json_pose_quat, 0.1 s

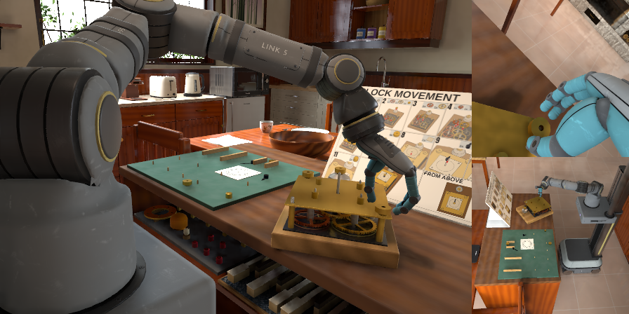R 516 -117 108, 10 12 -99, 9 -99 -11, 31, tips 12 17 104, 20 61 105, 5 61 105. Base. Camera -28 -344 323, 65 71 -26, 74 -67 1
{"arm": {"position": [0.516, -0.117, 0.108], "rotation": [0.058, -0.996, -0.040, -0.053], "gripper": 0.031, "thumb": [0.012, 0.017, 0.104], "index": [0.020, 0.061, 0.105], "middle": [0.005, 0.061, 0.105]}, "base": [0.000, 0.000, 0.000]}

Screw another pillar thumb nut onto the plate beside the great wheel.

{"arm": {"position": [0.516, -0.117, 0.109], "rotation": [0.069, -0.950, -0.301, -0.036]}}
